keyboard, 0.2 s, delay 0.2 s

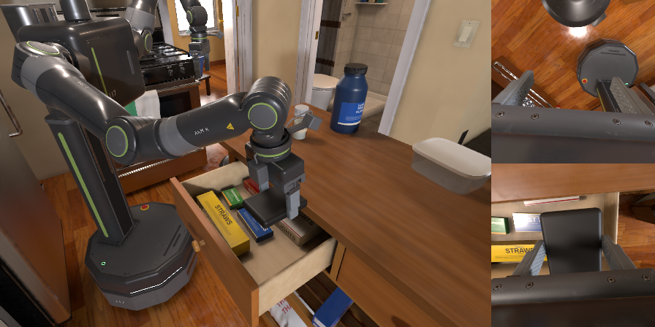R 56 353 398, 13 99 9, 56 0 -83, 78. L -190 298 1164, 0 100 0, -19 0 -98, 110. Camera 528, -1 56 83, 100 2 0

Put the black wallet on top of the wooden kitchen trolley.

R> d25 w37 x6
